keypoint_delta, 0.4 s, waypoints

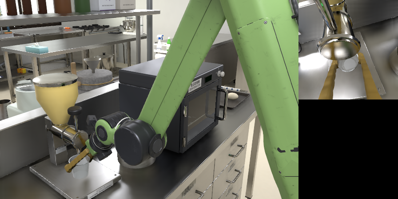R -230 508 822, -53 70 47, 66 0 75, 64. Camera 577, 0 33 94, 100 0 0

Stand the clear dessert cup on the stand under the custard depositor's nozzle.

R501500500485500485511500516
